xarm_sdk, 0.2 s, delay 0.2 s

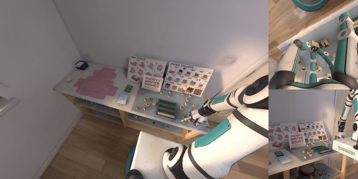R 417 -177 74, 1 -1 -100, 99 14 1, 21, tips 0 -18 146, 99 -32 140, 12 16 146, -10 14 145, -100 -32 140. Base. Camera 13 208 828, 59 19 -78, 30 -95 0
arm.set_servo_cartesian([416.7, -177.4, 74.1, 179.3, 0.5, 97.8])
arm.set_gripper_position(113)
arm.move_thumb(0.0, -18.3, 145.9)
arm.move_index(99.0, -32.3, 140.1)
arm.move_middle(11.7, 16.4, 146.2)
arm.move_ring(-10.2, 13.8, 145.0)
arm.move_little(-99.8, -32.1, 140.1)
base.move(0.0, 0.0, 0.0)

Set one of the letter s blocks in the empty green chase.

arm.set_servo_cartesian([456.1, -135.9, 82.0, 178.2, 2.4, 141.6])
arm.set_gripper_position(92)
arm.move_thumb(0.0, -16.8, 145.3)
arm.move_index(100.1, -32.2, 139.0)
arm.move_middle(10.0, 13.8, 145.0)
arm.move_ring(-9.9, 14.0, 144.9)
arm.move_little(-105.1, -34.2, 135.9)
